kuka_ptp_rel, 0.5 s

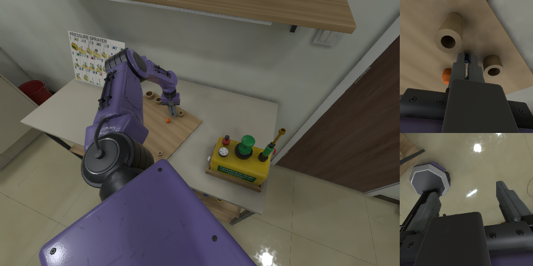R joints 153 6 -54 79 48 -96 -26, 416 -568 464, 0 0 -100, 0 -100 0, 94. L joints 103 61 12 59 -16 -60 31, 399 622 31, -9 -11 -99, 75 -66 0, 8. Torso joints 823. Base. Head 48 56. Camera 98 53 747, 37 42 -83, 74 -67 0

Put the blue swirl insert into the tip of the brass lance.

R: PTP_REL {A1 -0.02, A2 0.11, A3 -0.01, A4 -0.18, A5 0.03, A6 -0.14, A7 0.07}
L: PTP_REL {A1 26.38, A2 0.67, A3 -13.76, A4 18.04, A5 -11.86, A6 -1.65, A7 8.61}
L: GRIP(5.5)
